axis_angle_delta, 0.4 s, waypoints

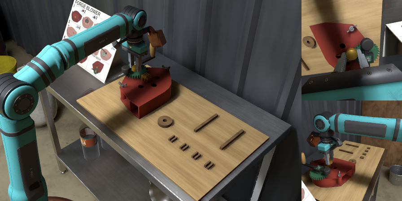R 642 183 162, 0 -1 -100, -22 97 -1, 33. Base. Camera 47 -880 959, 42 66 -63, 84 -54 0

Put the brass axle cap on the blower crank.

position: 3.3 6.0 1.1; rotation: 1.00 -0.05 -0.07 0.3; gripper: 2.3
base: 0.0 0.0 0.0
